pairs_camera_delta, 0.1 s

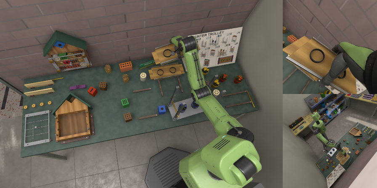R 210 -266 1162, 13 34 93, -33 -87 37, 96, tips 18 -15 121, 21 111 120, 4 110 124, -13 110 120. Base. Camera 1381, -1 -38 -92

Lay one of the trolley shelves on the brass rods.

position x=-3 y=-4 z=-18 rotation rx=+0.8 ry=-0.7 rz=-0.6 thumb thumb_x=-3 thumb_y=+31 thumb_z=+3 index index_x=+0 index_y=-24 index_z=+6 middle middle_x=+0 middle_y=-20 middle_z=+2 ring ring_x=+1 ring_y=-8 ring_z=+2 | base forward=+0 left=+0 turn_left=+0.0
